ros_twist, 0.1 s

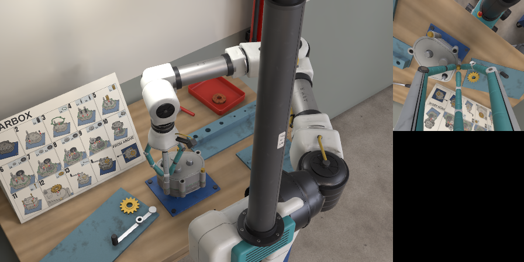R 429 -43 127, 0 -1 -100, -7 100 -1, 14, tips 0 -14 199, 11 6 199, -11 6 199. Base. Camera -408 406 1342, 56 -37 -74, -54 -84 1

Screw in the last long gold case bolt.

twist: {linear: {x: 0.016, y: 0.047, z: 0.095}, angular: {x: 0.00, y: 0.00, z: 0.76}}
gripper: {position: 0.026}
thumb: {thumb_x: 0.000, thumb_y: -0.049, thumb_z: 0.000}
index: {index_x: 0.048, index_y: 0.022, index_z: 0.001}
middle: {middle_x: -0.037, middle_y: 0.027, middle_z: -0.002}
cmd_vel: {linear: {x: 0.000, y: 0.000}, angular: {z: 0.00}}
